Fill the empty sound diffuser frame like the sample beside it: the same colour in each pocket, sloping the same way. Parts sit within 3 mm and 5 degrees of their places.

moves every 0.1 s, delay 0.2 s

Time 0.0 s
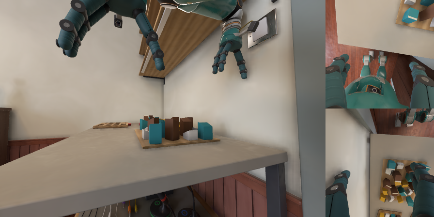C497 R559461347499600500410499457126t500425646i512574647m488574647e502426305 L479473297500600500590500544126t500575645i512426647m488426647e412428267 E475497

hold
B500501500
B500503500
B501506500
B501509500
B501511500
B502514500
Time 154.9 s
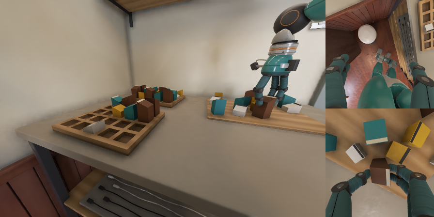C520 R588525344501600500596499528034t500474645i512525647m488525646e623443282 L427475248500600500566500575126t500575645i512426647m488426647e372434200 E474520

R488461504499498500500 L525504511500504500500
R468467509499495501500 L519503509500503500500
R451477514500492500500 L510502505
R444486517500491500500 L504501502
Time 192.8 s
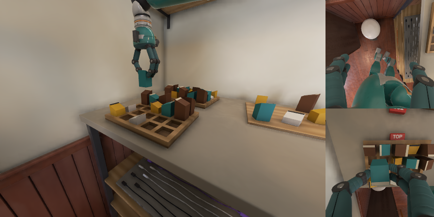C520 R477504363500600500583500445033t500475645i512525647m488525647e545448327 L439477254500600500571500570126t500575645i512426647m488426647e376432217 E474520

R500534502
R501526501
R500517500
R500510499
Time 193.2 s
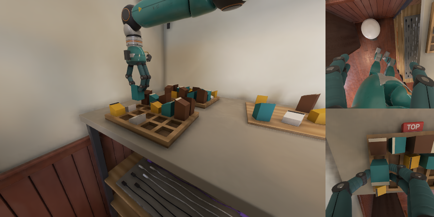C520 R471518364500600499582500442033t500475645i512525647m488525647e535455327 L439477254500600500571500570126t500575645i512426647m488426647e376432217 E474520

R501504500501500500500
hold
hold
R500500500
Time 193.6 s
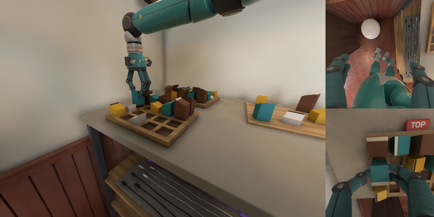C520 R471522364500600500582500442033t500475645i512525647m488525647e536458327 L439477254500600500571500570126t500575645i512426647m488426647e376432217 E474520

hold
R500503500
R500507501
R500508501
R500506500
R500505500
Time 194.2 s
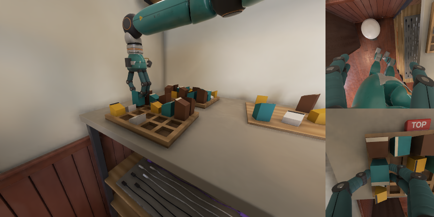C520 R471523364500600500582500442033t500475645i512525647m488525647e536459327 L439477254500600500571500570126t500575645i512426647m488426647e376432217 E474520

R500506500
R500507500
R500508500
R500505500
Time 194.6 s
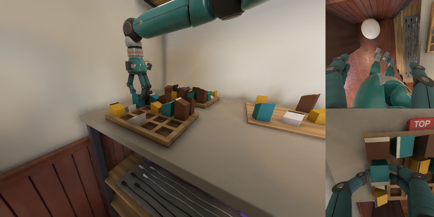C520 R471525364500600500582500442033t500475645i512525647m488525647e536460327 L439477254500600500571500570126t500575645i512426647m488426647e376432217 E474520

hold
hold
Rt500507498i500494498m500494498
Rt500502500i500498500m500498500
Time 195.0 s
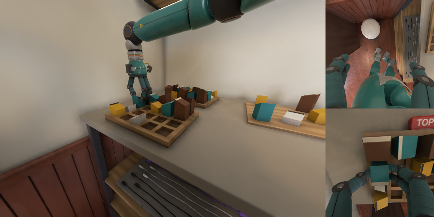C520 R471528364500600500582500442033t500475645i512525647m488525647e536461327 L439477254500600500571500570126t500575645i512426647m488426647e376432217 E474520

Rt500499500i500501500m500501500
Rt500498500i500502500m500502500
Rt500497500i500504500m500504500
Rt500496500i500505500m500505500
Rt500496500
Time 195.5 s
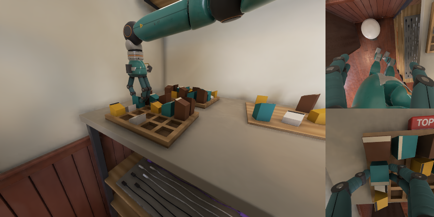C520 R471528364500600500582500442037t500472646i512527647m488527647e536461327 L439477254500600500571500570126t500575645i512426647m488426647e376432217 E474520

hold
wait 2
R500499500
R500490500
R500478500500501500500
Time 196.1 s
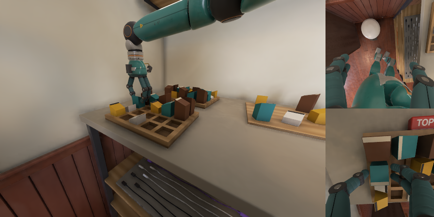C520 R471528364500600500582500442046t500468646i512531647m488531647e536461327 L439477254500600500571500570126t500575645i512426647m488426647e376432217 E474520

R504467499500503500500
R513463496500505500500
R532469492500512500500
R550480488499519500500e556480501
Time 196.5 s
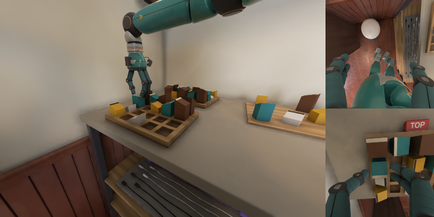C520 R472519364500600500581500441046t500468646i512531647m488531647e537457327 L439477254500600500571500570126t500575645i512426647m488426647e376432217 E474520

R560490485499523500500
R562495484499524500500
R563499484499526500500
R562500484499527500500
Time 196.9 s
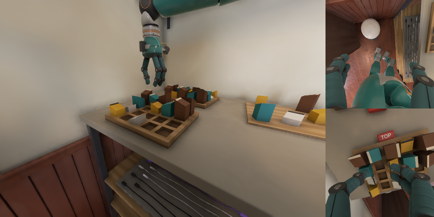C520 R490510360500600501564501423046t500468646i512531647m488531647e558449327 L439477254500600500571500570126t500575645i512426647m488426647e376432216 E474520

R562501484499527500500
R562500484499528499500
R562500484499529499500
R561501485499529500500
